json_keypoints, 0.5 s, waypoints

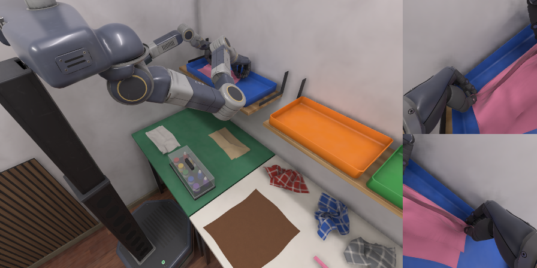R 682 -141 410, 17 -2 -99, 98 -13 17, 0, tips 14 38 124, 24 48 125, 3 48 126, -13 47 121, -28 49 109. L 726 66 407, 16 -5 -99, -95 26 -17, 0, tips 15 -31 123, 23 -44 124, 5 -45 124, -12 -47 122, -28 -49 109. Base. Camera -118 -653 915, 50 51 -69, 67 -74 -6
{"right": {"points": [661.4, -138.5, 528.2, 672.1, -139.6, 408.2, 691.7, -142.2, 411.7], "thumb": [14.3, 38.1, 124.4], "index": [23.6, 48.4, 125.0], "middle": [3.4, 47.9, 125.8], "ring": [-12.9, 46.9, 121.3], "little": [-27.9, 49.1, 109.2]}, "left": {"points": [706.3, 71.6, 524.9, 716.6, 68.5, 405.0, 735.6, 63.2, 408.4], "thumb": [15.4, -30.7, 123.2], "index": [23.3, -44.3, 123.6], "middle": [5.1, -44.8, 123.9], "ring": [-12.3, -46.9, 121.5], "little": [-27.7, -49.2, 109.3]}, "base": [0.0, 0.0, 0.000]}

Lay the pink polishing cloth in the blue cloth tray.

{"right": {"points": [662.0, -138.6, 526.1, 672.7, -139.6, 406.1, 692.2, -142.2, 409.5], "thumb": [16.3, 55.1, 118.4], "index": [20.6, 40.4, 122.0], "middle": [4.4, 43.9, 123.8], "ring": [-12.9, 48.9, 122.3], "little": [-27.9, 51.1, 109.2]}, "left": {"points": [707.5, 71.3, 524.2, 718.5, 68.0, 404.4, 737.5, 62.8, 407.9], "thumb": [16.4, -45.7, 118.2], "index": [20.3, -38.3, 120.6], "middle": [4.1, -43.8, 122.9], "ring": [-13.3, -48.9, 121.6], "little": [-27.7, -51.2, 109.3]}}
